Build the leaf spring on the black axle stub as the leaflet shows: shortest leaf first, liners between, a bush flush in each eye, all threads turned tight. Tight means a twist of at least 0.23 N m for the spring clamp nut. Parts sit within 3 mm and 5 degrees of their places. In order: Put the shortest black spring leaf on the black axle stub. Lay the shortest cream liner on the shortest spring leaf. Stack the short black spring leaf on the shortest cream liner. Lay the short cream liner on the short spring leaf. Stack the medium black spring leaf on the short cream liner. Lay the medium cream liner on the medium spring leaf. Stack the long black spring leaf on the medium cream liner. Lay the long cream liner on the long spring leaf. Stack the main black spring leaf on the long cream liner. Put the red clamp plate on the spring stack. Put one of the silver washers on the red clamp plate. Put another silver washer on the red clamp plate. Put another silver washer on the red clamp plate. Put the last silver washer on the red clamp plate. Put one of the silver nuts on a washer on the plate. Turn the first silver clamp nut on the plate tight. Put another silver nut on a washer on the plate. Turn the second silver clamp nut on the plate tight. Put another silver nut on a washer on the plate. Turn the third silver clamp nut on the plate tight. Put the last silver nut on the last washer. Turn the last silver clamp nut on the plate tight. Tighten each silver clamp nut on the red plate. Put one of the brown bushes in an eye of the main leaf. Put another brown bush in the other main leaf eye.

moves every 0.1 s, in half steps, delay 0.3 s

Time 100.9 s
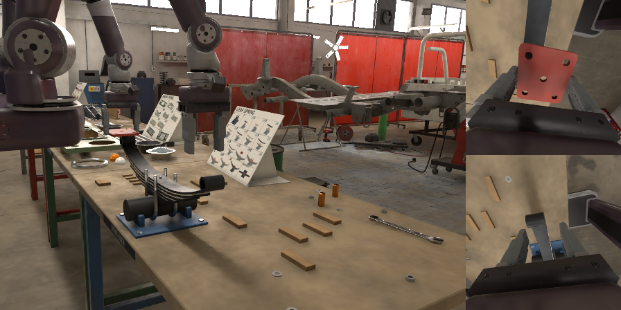C512 R488543457500600500415500448058e449428449 L416552573500600501415501447088e392434548

L566524411
L565526413499500498500
L565526413
L565526413
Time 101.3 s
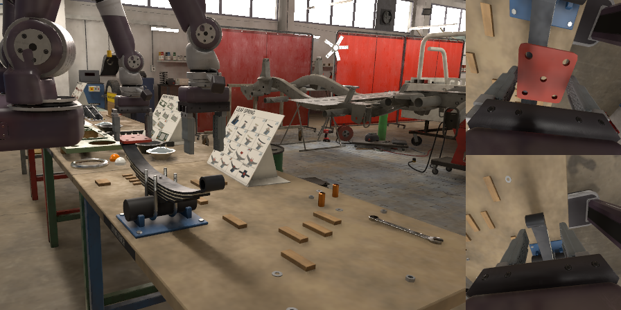C512 R488543457500600500415500448058e449428449 L428554557500600501415501447088e400436542

L565524413
L562524415
L552526432
L536524450
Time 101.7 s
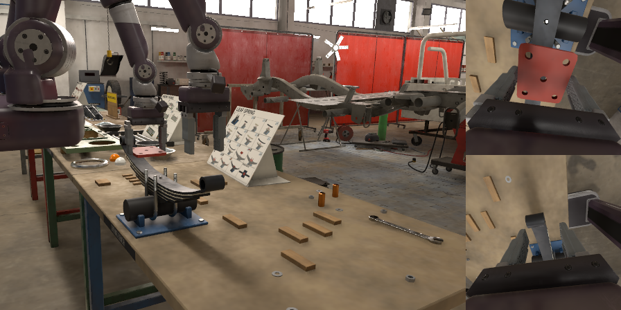C512 R488543457500600501415500448058e449428449 L442561539500600501415500447088e411442532

L518512474
L505500490
hold
hold
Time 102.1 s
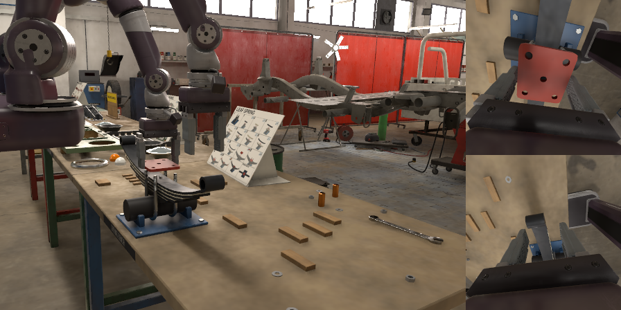C512 R488544456500600501415500448058e449428449 L454567524500600501415500447088e420450523

hold
hold
L497504503499500498500
L497512505497498497500
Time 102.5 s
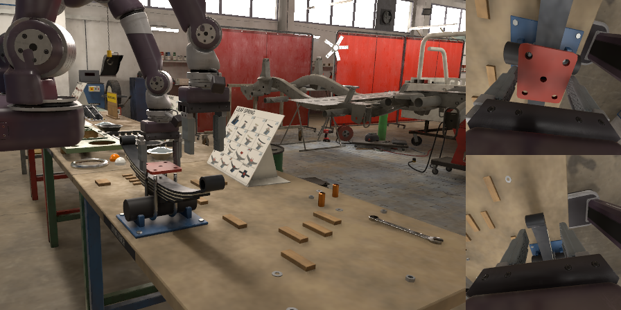C512 R488543457500600501415500448058e449428449 L454567524501600500415501447088e420450523

L495518504
L497518503
L497520500
L497520500
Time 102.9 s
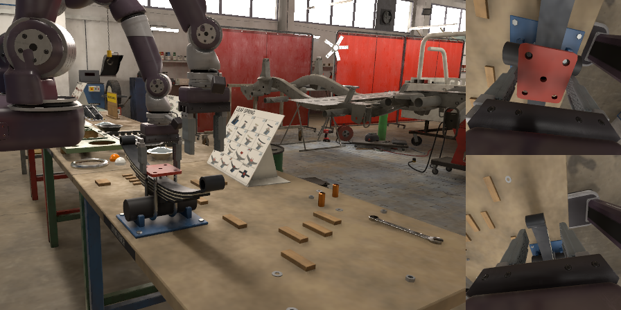C512 R488543456500600501415500448058e449428449 L454570524502600499415501447088e420451524

L497510500
hold
hold
L497502500500500500510
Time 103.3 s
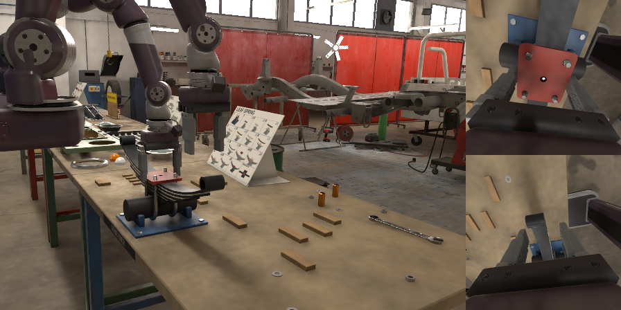C512 R488543456500600501415500448058e449428449 L454575524501600499415501447088e423455524

hold
hold
hold
R504496499 L496482501
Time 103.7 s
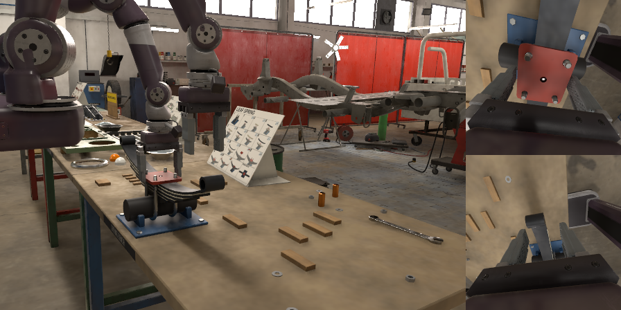C512 R488543456500600501415500448058e449428449 L454575524501600499415501447094e423456524

R519492497 L497456503
R539510493500500500496 L486440517
R556546489 L462442545
R566576488500500500494 L442452571
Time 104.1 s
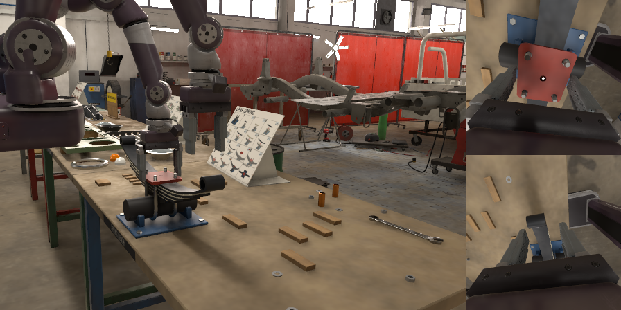C512 R490543456500600501415500448058e450428449 L454571524502600499415501447094e421452524

R567588490 L433460584
R566590491 L430464587
R565590489 L428466588
R562592489500500497494 L426464589503500503500
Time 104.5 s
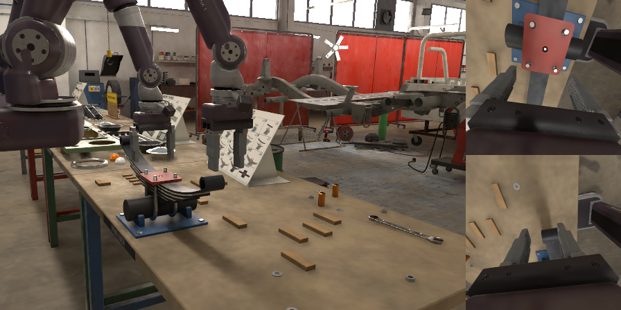C512 R501554454499600501415499447050e461436449 L446562535502600499415501447094e414444529

R561590488 L428464588
R562592489 L428464588
R565592489 L428466588
R555584490499500496496 L428466588
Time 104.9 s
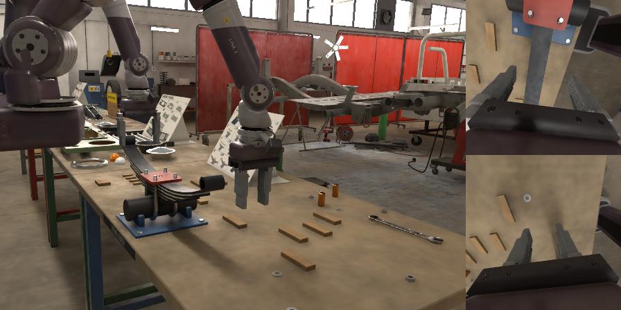C512 R516576452498600501415499447044e480459448 L430554555502600499415501447094e400435541

R539570493 L429464590
R520546496 L431468583
R507522499 L441472572503500503500
L458480549
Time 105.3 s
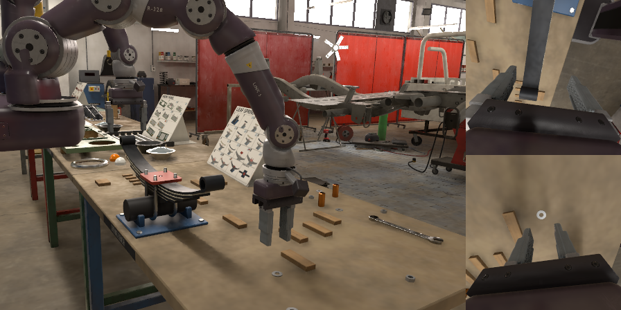C512 R527592450498600501415499447040e487474447 L418548571502600499415501447094e391432546

L478490524
hold
hold
hold
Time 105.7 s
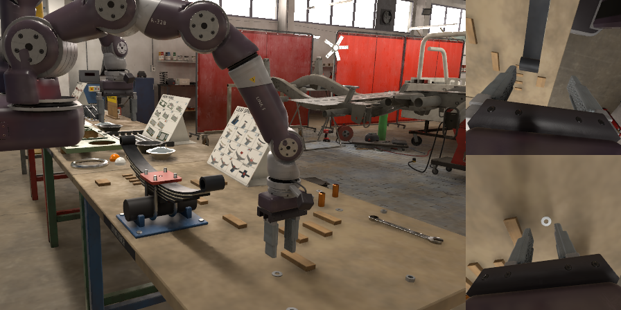C512 R528596450500600501415500447040e488481447 L408543584501600500415501447094e383429551

hold
hold
R496496501 L496498501
hold
